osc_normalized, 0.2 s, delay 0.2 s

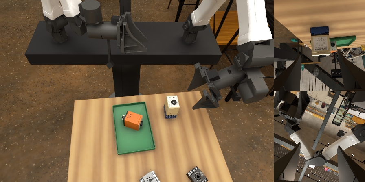R 254 70 192, 12 99 3, -95 13 -27, 75. L 417 241 92, 3 -79 -61, 100 4 -2, 75. Camera 787 14 658, -58 4 -81, 3 100 3

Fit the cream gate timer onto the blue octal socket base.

done
